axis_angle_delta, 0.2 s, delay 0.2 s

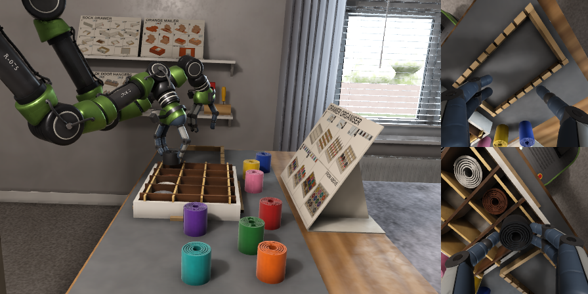R 473 161 109, -1 -1 -100, -82 58 0, 47, tips 0 -31 145, 12 33 146, -12 33 146. L 557 455 136, 0 0 -100, 73 68 0, 72, tips 0 45 146, 12 -44 147, -12 -44 147. Base. Camera 607 -985 415, 1 97 -24, 100 0 4

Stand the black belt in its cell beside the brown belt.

right position: 0.1 0.6 -0.3; rotation: 0.71 -0.36 0.61 0.8; gripper: 3.2; thumb: 0.0 2.2 -0.7; index: 0.0 -1.8 -0.5; middle: 0.0 -1.9 -0.5
left position: 0.0 0.0 0.0; gripper: 7.3; thumb: 0.0 0.0 0.0; index: 0.0 0.0 0.0; middle: 0.0 0.0 0.0
base: 0.0 0.0 0.0
